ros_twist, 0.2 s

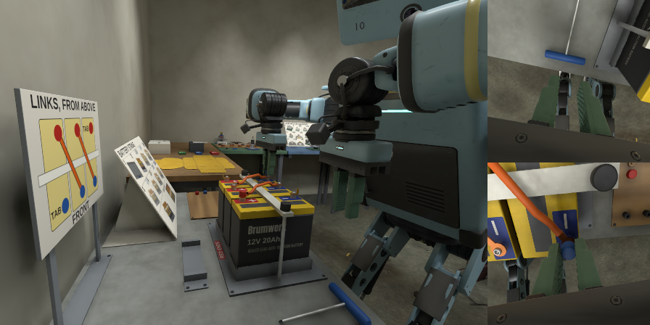R 355 -244 192, 0 0 -100, -3 -100 0, 16. L 416 106 208, -5 0 -100, -16 -99 1, 22. Base. Camera 751 364 352, -44 -88 -19, -90 44 5

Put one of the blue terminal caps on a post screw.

right_twist: {linear: {x: 0.001, y: 0.000, z: -0.022}, angular: {x: 0.00, y: 0.00, z: 0.00}}
right_gripper: {position: 0.000}
left_twist: {linear: {x: 0.000, y: 0.000, z: 0.000}, angular: {x: 0.00, y: 0.00, z: 0.00}}
left_gripper: {position: 0.022}
cmd_vel: {linear: {x: 0.000, y: 0.000}, angular: {z: 0.00}}
